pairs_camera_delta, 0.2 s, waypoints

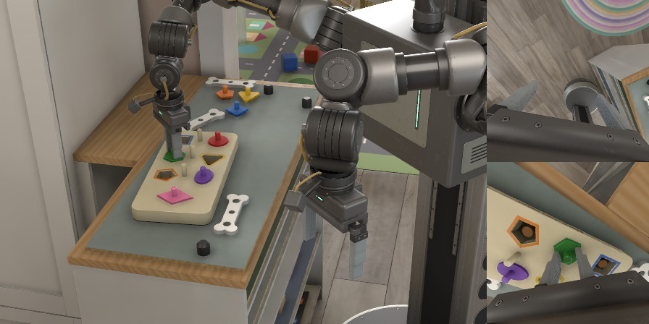R -168 -29 1966, 4 86 51, -48 -43 76, 31. L 137 138 1266, 4 86 51, -53 -41 74, 110. Base. Camera 1024, -4 -86 -51

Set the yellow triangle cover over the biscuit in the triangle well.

R: position x=-3 y=-26 z=-12 rotation rx=+0.0 ry=+0.0 rz=-0.1 | L: position x=+0 y=+0 z=+0
